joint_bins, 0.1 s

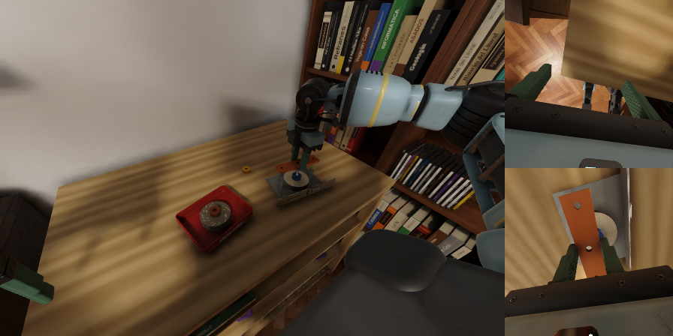R joints 146 68 -114 98 -83 86 -52, 510 -437 86, 1 0 -100, -98 19 -1, 36. L joints 135 47 -86 118 -76 97 -107, 441 193 158, 0 0 -100, 0 -100 0, 110. Torso joints 312. Base. Head -35 40. Camera 213 -49 443, 63 -44 -64, -57 -82 0

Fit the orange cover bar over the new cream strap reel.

128 129 128 131 127 128 130 0 128 128 128 128 128 128 128 255 128 128 128 128 128 128
